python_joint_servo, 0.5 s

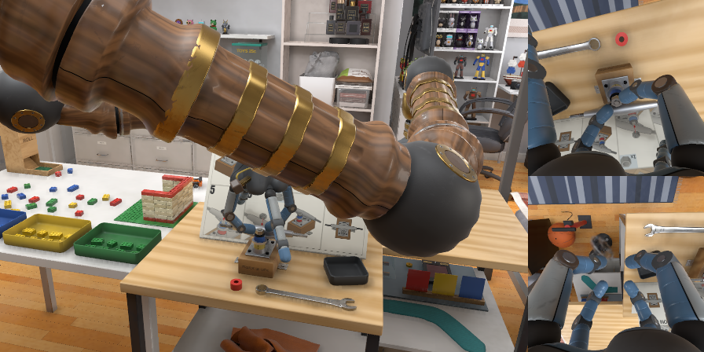R joints 72 59 -71 82 57 -102 -45, 657 -598 162, 0 0 -100, 69 72 0, 50, tips 0 -35 179, 35 0 178, 0 35 178, -35 0 178. L joints -33 63 -37 32 31 -90 -2, 687 -293 95, 1 0 -100, -59 81 0, 21, tips 0 20 163, 145 0 159, 0 -20 163, -145 0 159. Torso joints 407. Base. Camera -173 -537 543, 91 25 -34, 27 -96 2
right.servo_j([1.248, 1.031, -1.233, 1.426, 0.998, -1.772, -0.784])
right.gripper.move(0.050)
right.move_thumb(0.000, -0.035, 0.179)
right.move_index(0.035, 0.000, 0.178)
right.move_middle(0.000, 0.035, 0.178)
right.move_ring(-0.035, 0.000, 0.178)
left.servo_j([-0.585, 1.095, -0.650, 0.561, 0.545, -1.572, -0.033])
left.gripper.move(0.021)
left.move_thumb(0.000, 0.020, 0.163)
left.move_index(0.145, 0.000, 0.159)
left.move_middle(0.000, -0.020, 0.163)
left.move_ring(-0.145, 0.000, 0.159)
torso.move(0.407)
base.move(0.000, 0.000, 0.000)

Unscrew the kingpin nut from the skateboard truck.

right.servo_j([1.249, 1.032, -1.232, 1.426, 0.998, -1.773, -0.783])
right.move_index(0.035, 0.000, 0.179)
right.move_middle(0.000, 0.035, 0.179)
right.move_ring(-0.035, 0.000, 0.179)
left.servo_j([-0.551, 1.123, -0.809, 0.557, 0.693, -1.550, -0.958])
left.gripper.move(0.020)
left.move_index(0.146, 0.000, 0.158)
left.move_ring(-0.146, 0.000, 0.158)
torso.move(0.406)
